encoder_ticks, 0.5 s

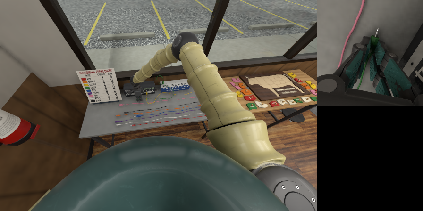R joints 99 -3 37 76 -60 -43 -34, 776 114 18, 0 1 -100, 100 10 0, 12. Torso joints 809. Base. Head -6 55. Camera 121 -8 826, 57 -6 -82, -10 -99 0
3174,2013,2471,2916,1365,1564,1661,12,809,0,0,2048,1983,2677

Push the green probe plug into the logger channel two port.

3236,2014,2456,2967,1410,1573,1814,0,809,0,0,2048,1981,2676
